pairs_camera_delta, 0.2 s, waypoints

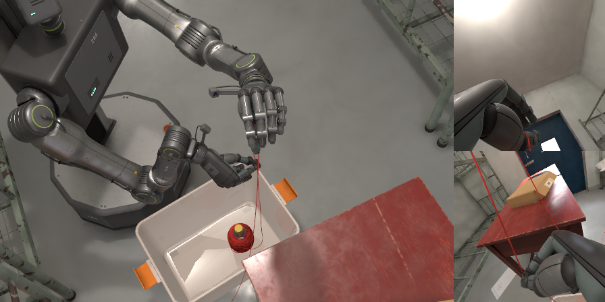R 82 40 1629, 80 -14 58, 36 89 -28, 0, tips 18 50 149, 20 61 149, 8 54 75, -12 52 67, -26 50 60. L 57 -17 1115, 9 93 -36, 5 36 93, 13, tips 18 -40 148, 25 -71 149, 5 -72 149, -15 -72 145, -33 -75 130. Camera 2321, -9 -45 -89

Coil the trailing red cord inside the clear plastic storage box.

R: position x=-8 y=-23 z=+65 rotation rx=+4.3 ry=-5.9 rz=-7.0 thumb thumb_x=+4 thumb_y=+35 thumb_z=-17 index index_x=+7 index_y=-34 index_z=-18 middle middle_x=+0 middle_y=+0 middle_z=+0 ring ring_x=+0 ring_y=+0 ring_z=+0 little little_x=+1 little_y=-1 little_z=+0 | L: position x=+0 y=+0 z=+0 grip=+1 thumb thumb_x=+0 thumb_y=+0 thumb_z=+0 index index_x=+0 index_y=+0 index_z=+0 middle middle_x=+0 middle_y=+0 middle_z=+0 ring ring_x=+0 ring_y=+0 ring_z=+0 little little_x=+0 little_y=+0 little_z=+0
